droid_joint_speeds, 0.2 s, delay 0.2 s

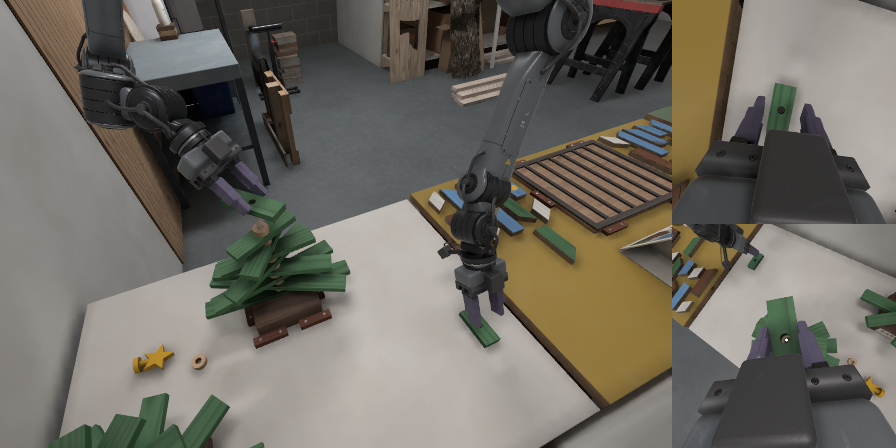R joints 2 30 -43 123 -55 -39 34, 258 35 346, 10 69 -72, 99 -14 0, 39. L joints -30 46 -30 79 14 -29 85, 202 509 66, 37 33 -87, 67 -74 0, 52. Torso joints 682. Base. Camera 610 333 696, -66 -26 -70, -31 95 -6

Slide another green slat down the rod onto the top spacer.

[-0.03, 0.00, -0.01, -0.06, 0.08, 0.02, -0.10, 0.69, 0.00, 0.00, 0.00, 0.00, 0.00, 0.00, 0.00, 0.45, 0.000, 0.000, 0.000, 0.00]
